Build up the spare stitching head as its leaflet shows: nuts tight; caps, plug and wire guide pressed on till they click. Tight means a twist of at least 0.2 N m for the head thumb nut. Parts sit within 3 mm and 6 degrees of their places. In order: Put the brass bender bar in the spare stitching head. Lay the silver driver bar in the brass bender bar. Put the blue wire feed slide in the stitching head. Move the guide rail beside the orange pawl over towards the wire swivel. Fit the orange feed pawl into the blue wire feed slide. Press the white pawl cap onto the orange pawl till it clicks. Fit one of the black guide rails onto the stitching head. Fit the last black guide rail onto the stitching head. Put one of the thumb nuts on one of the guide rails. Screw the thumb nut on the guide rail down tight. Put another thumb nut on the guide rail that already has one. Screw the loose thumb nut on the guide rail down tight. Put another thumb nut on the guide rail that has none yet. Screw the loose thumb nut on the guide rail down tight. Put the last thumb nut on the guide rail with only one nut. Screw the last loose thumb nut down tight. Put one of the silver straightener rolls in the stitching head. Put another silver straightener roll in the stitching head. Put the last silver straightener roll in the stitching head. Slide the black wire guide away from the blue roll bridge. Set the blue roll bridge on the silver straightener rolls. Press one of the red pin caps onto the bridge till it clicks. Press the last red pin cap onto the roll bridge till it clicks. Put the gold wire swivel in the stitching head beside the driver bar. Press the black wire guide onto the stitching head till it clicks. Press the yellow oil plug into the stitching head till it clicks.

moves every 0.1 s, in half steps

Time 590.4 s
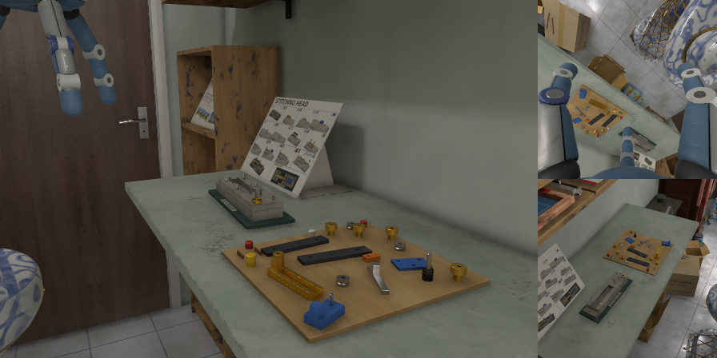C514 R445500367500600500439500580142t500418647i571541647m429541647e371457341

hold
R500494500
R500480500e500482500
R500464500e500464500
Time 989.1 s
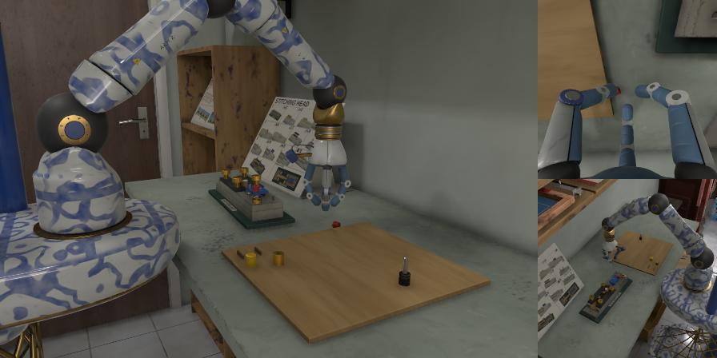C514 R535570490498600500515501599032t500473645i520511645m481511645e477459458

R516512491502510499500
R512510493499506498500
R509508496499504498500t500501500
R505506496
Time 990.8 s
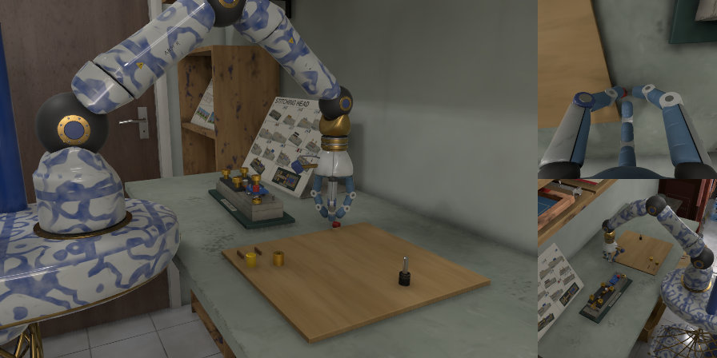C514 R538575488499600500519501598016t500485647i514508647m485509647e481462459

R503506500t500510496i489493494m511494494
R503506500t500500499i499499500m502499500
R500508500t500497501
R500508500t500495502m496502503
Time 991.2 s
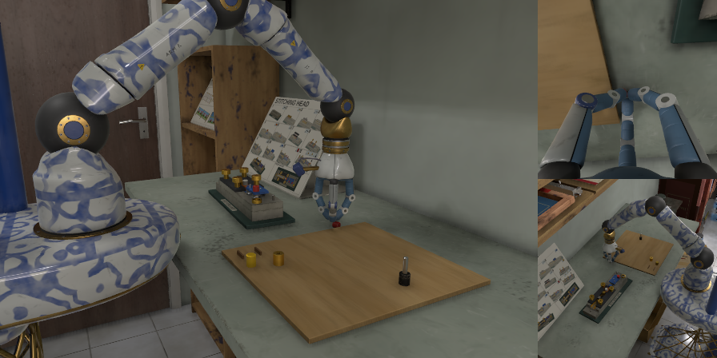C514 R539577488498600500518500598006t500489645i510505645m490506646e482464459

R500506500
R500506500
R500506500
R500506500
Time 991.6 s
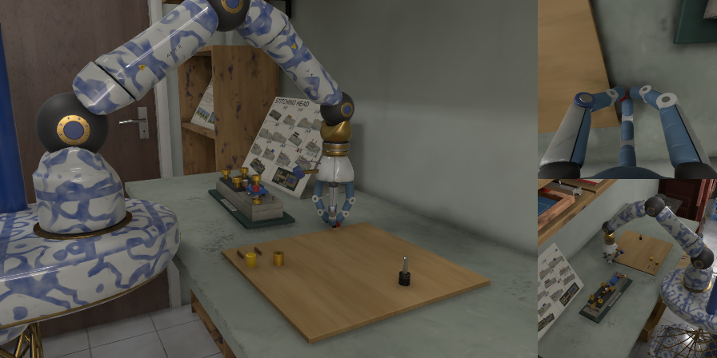C514 R539578488498600500518500598010t500487646i511506647m488507647e482464459

R500506500
R498504501
R497504502
hold
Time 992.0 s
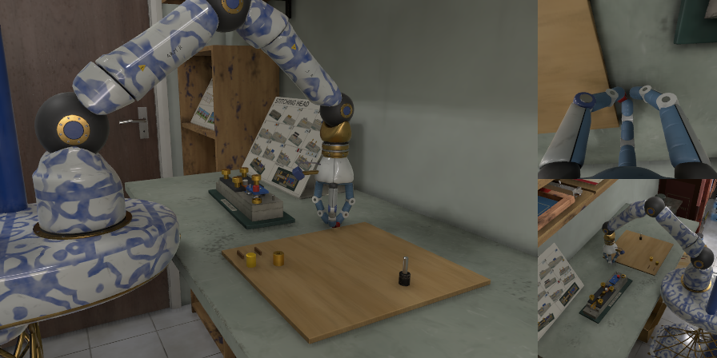C514 R539579488498600500519500598010t500487646i511506647m488507647e482464459

R497502502
R497504502t500500501
R497504502
R497504502
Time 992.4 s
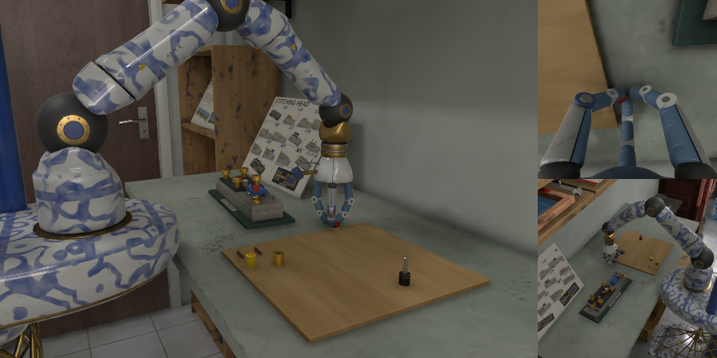C514 R538579489498600500519500598011t500487647i511506647m488507647e482464459

R495504504m501499500
hold
R497506502
R497506502
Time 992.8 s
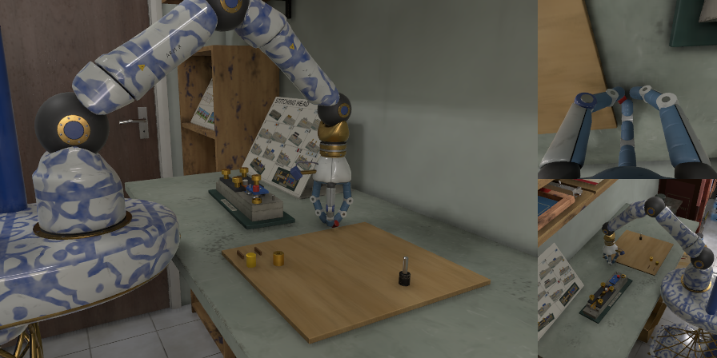C514 R538579489498600500519500598011t500487647i511506647m488507647e482464460

R497506502
R497508502m501499499
hold
R500508503m501498499
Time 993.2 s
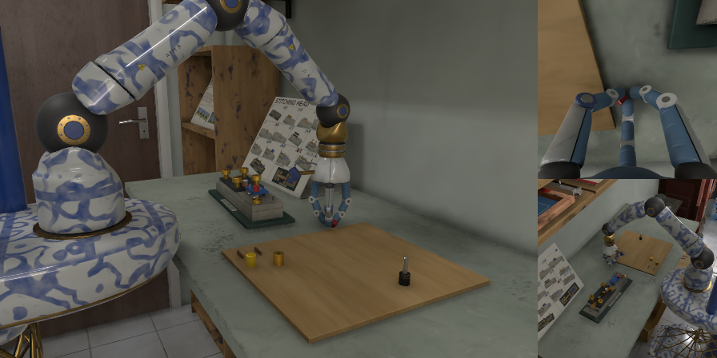C514 R537579490498600500519500598010t500487647i511506647m488508647e482464460

R500508503
R500506503
R498506501t500500499
R498506501
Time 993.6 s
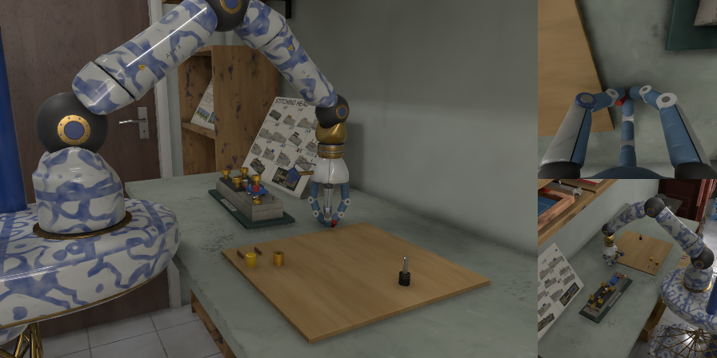C514 R536579490498600500519500598011t500486647i511506647m489508646e481464460

R500506503m501497500
R500504503
R498502501t500501500
R497500502m499500500
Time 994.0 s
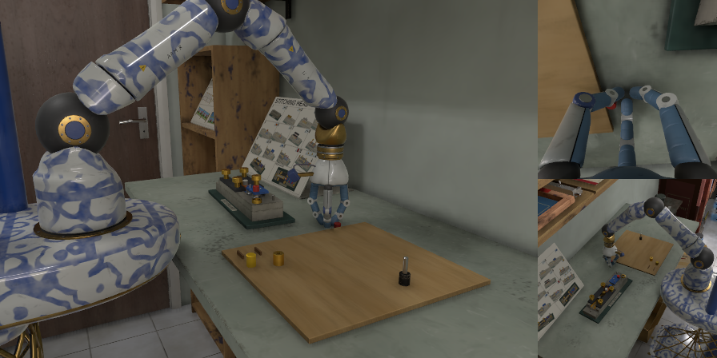C514 R536580491498600500519500598009t500487646i511506647m489505646e482464460

R497500502m499501500
R492500506
R487496510
R488492511i500501500m500501500
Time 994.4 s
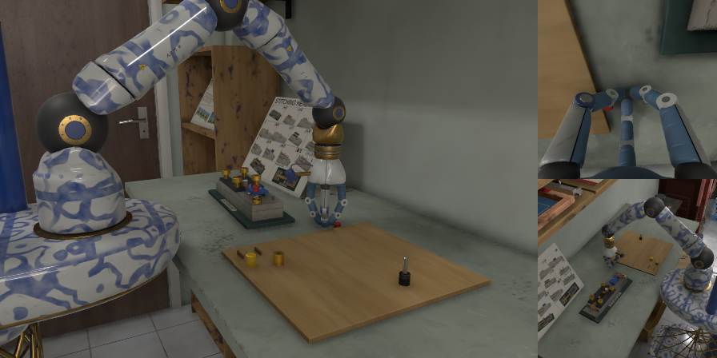C514 R534580492498600500519500598010t500487646i511506647m489506646e481464461

R490484507
R494472505
R497458502
R500450500
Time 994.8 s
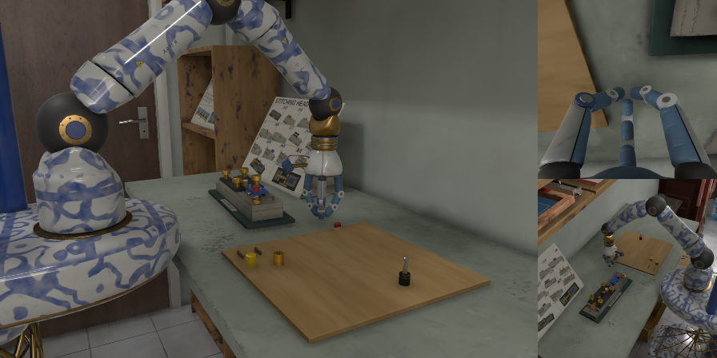C514 R533574493498600500518500598010t500487646i511507647m489506646e478460461

R503448498t500496500i503501500m497502500
R512462496t500491500i508504500m492505500
R524478495t500486500i512507500m488507500
R530488493t500486500i513507500m488507500
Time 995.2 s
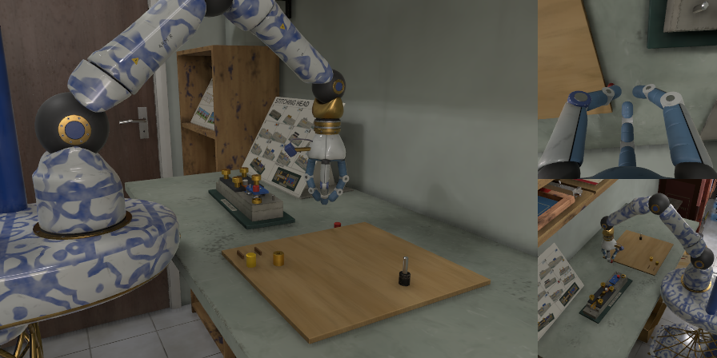C514 R536566493498600500518500598024t500479646i517510646m483510646e476458459

R531488492i509505500
R530486490
R527488493
R518494494
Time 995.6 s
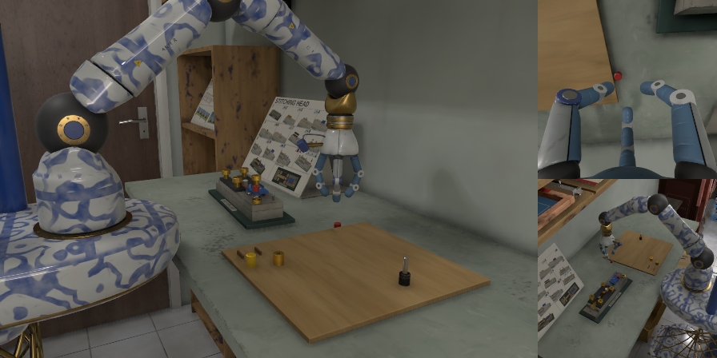C514 R542563491498600500518500598043t500470646i526515646m475515646e479460458

hold
hold
hold
Rt500498501i502501501m497502501
Rt500485505i513508504m487508504
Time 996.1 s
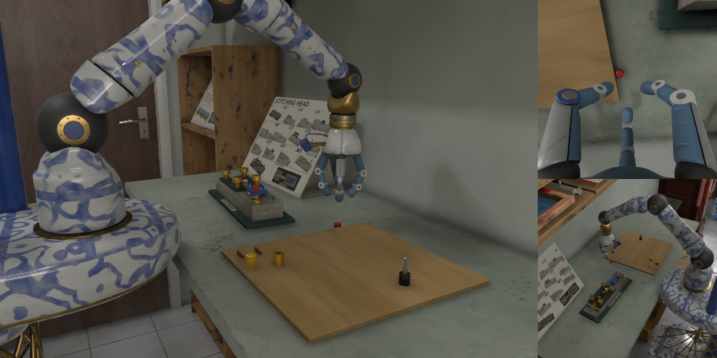C514 R543563490498600500518500598046t500469647i527515647m473516647e480461458

Rt500470505i529517504m471517504
Rt500456500i538522500m461522500
Rt500463496i534519496m466519496
hold
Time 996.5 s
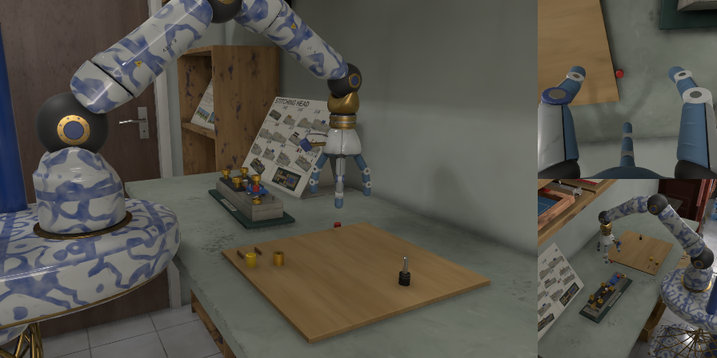C514 R543563490498600500518500598135t500424648i565538649m435538648e480461458

Rt500490497
Ri503502499m497502499
hold
hold
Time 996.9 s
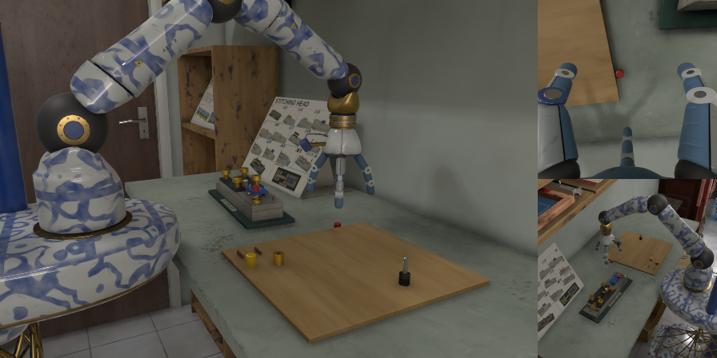C514 R543563490498600500518500598142t500418646i571541647m429541646e480461458

hold
R500500500t500509500i495497500m505497500
R500502500500502500500t500513500i490495500m510494500
R499506498500504500500t500512500i490494500m510494500
R498508497500506500500t500509500i491495500m510494500
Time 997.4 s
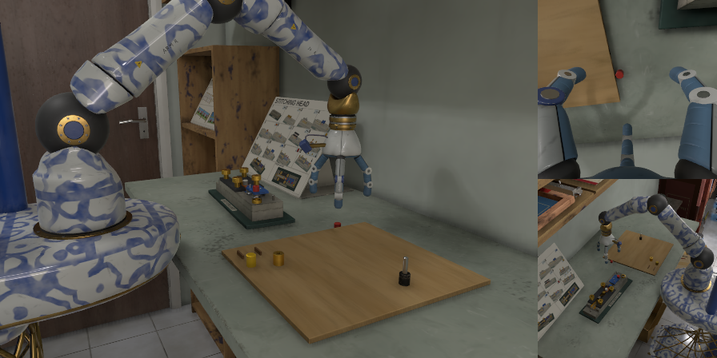C514 R543564490498600500520500598124t500430647i561535647m439535647e480461458

R499508496500508500500t500506500i491495500m510494500
R499508496499508498500t500505500i491495500m510494500
R499508496499510498500t500505500i491495500m510494500
R498510494500512500500t500506500i491495500m510494500
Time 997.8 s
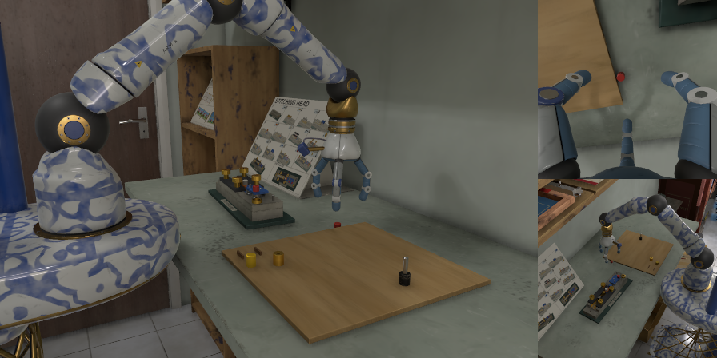C514 R542566489499600500527500596103t500437647i551529647m451528647e480461458

R497512492500514500500t500507500i491494500m510494500
R497512492500516500500t500508500i491494500m510494500
R498512494500518500500t500508500i490494498m510494495
R499514496502518499500t500508500i490494494m510494491
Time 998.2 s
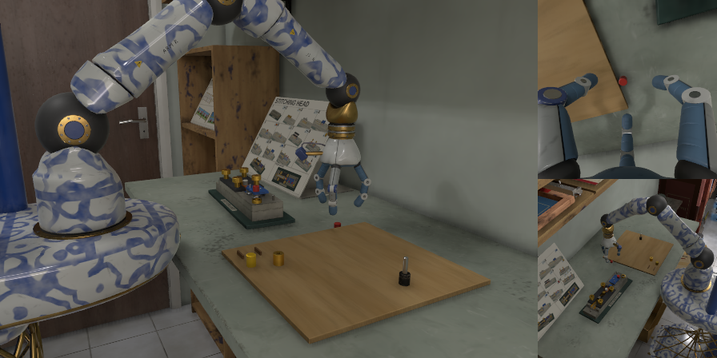C514 R542569488499600500539500592078t500447647i540523646m463521645e480461459

R499514496502516499500t500508500i489494490m511494487
R498510494500514500500t500509499i489494488m510494490
R498510494500512500500t500511493i490495491m510495494
R498510497500510500500t500512490i491495495m509495498
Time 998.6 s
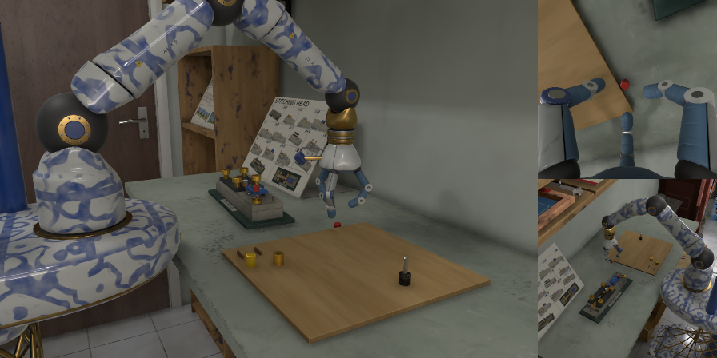C514 R542571487499600501548500588050t500459643i526515634m475514633e480462459

R498508497500510500500t500512487i491495498m505497499
R499506498500508500500t500512491i495497499m505497499
R500506497500506500500t500509496i496498500m503499500
R500506497500506500500t500507499i498499500m502499500
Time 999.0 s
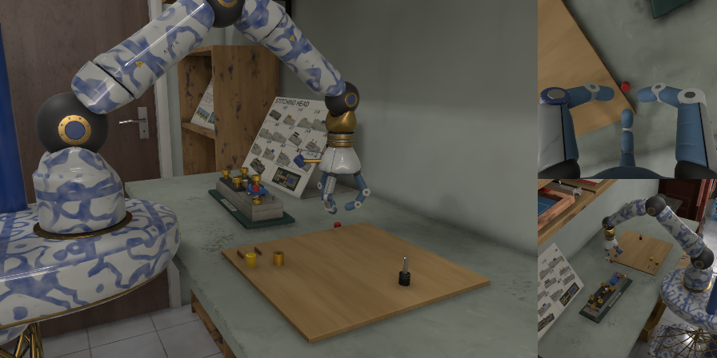C514 R541573486499600501553500585032t500473633i520512633m481511632e480462460

R500504497500506500500t500505500
R499504498t500505500
R499504498500504500500t500504499i499499499m501499499
R499504498t500505498i496497497m505497497
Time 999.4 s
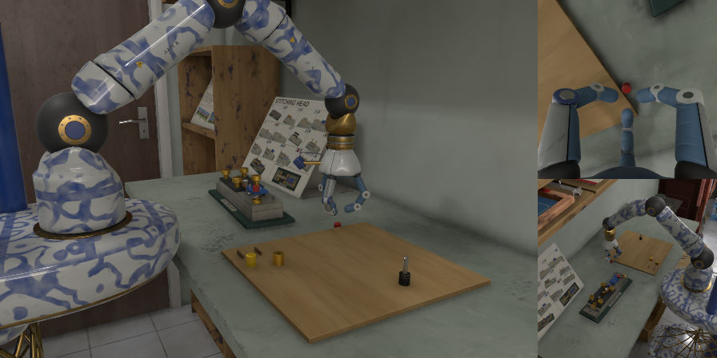C514 R541574486499600501556500583027t500478632i518511632m482511632e480463460

R499504498t500501500i500499500m500500501
Ri501500501m499501501
R500502500
R500502500
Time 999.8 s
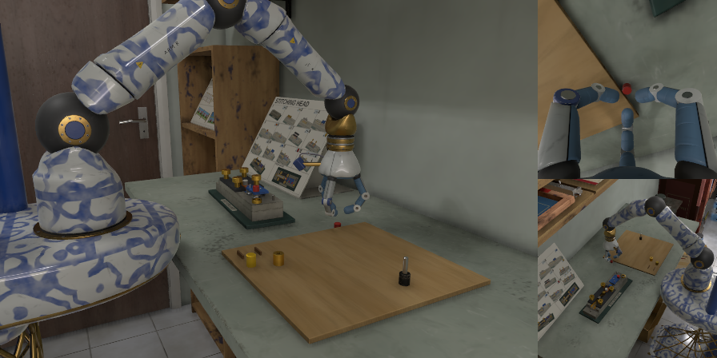C514 R541575486499600501556500583026t500479633i518510632m482511633e481463460

R500502500i500501500
R499502498
R499502498
R500502500
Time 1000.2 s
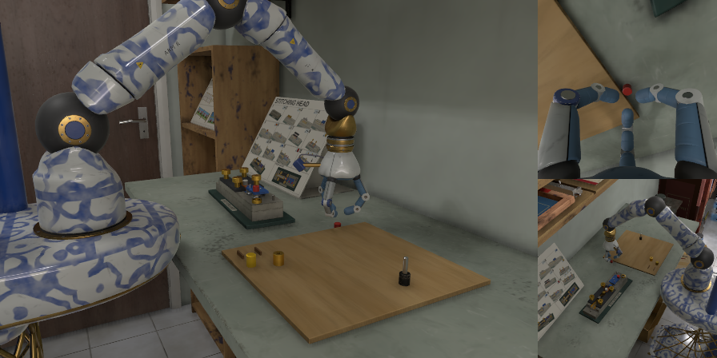C514 R541575486499600501556500583026t500479633i518511632m481511633e481463460

hold
hold
hold
R502508499
R502516499499502498500
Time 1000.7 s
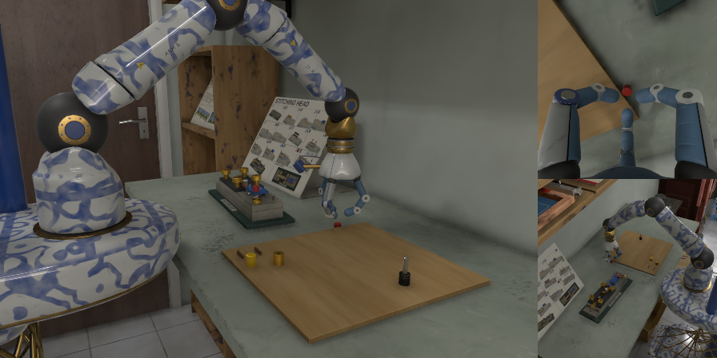C514 R541576486499600500556500583026t500479633i518511632m481511633e481464460

R502520499
R500520500
R500516500
R500512500t500503500i498498500m502498500
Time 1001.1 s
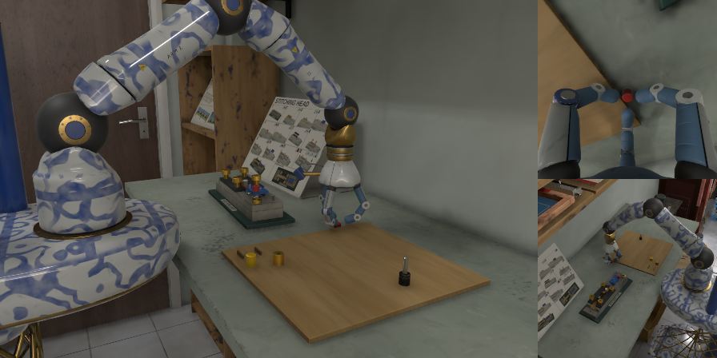C514 R542580486499600500556500583026t500479633i518511632m481511633e482466461

R500508500t500505500i496497500m504497500
R500506500m504497500
Rt500504500i496498500m505498500
Rt500504500i496498500m505498500
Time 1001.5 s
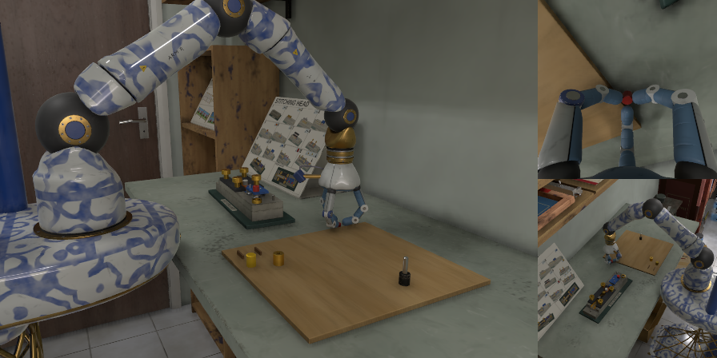C514 R542581486499600500556500583016t500484633i514508633m486508633e483467461

Rt500504500i496498500m505498500
Rt500504500i496498500m504497500
Rt500504500i496498500m504497500
Rt500501499i498499498m502498498
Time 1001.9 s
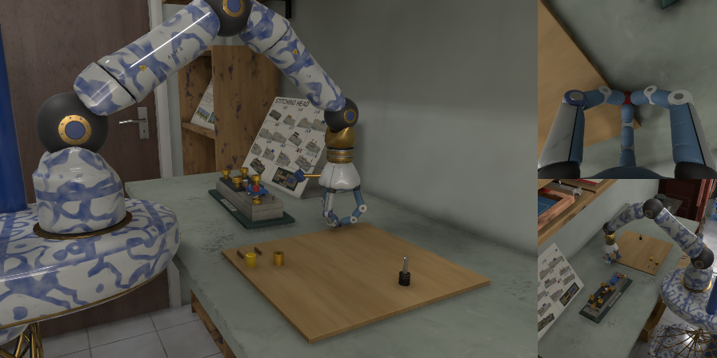C514 R542581486500600500556500583010t500487634i512507634m489507634e483466461

Rt500503497i495497496m505497496
Rm505497495
hold
Ri494497496
R498500501
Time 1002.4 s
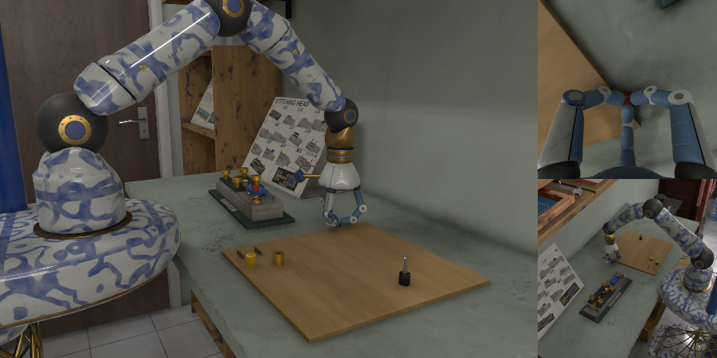C514 R542581486499600500556500583010t500487633i512507633m489506633e483466461

R498500504
R496500508
R494500512
R492500513
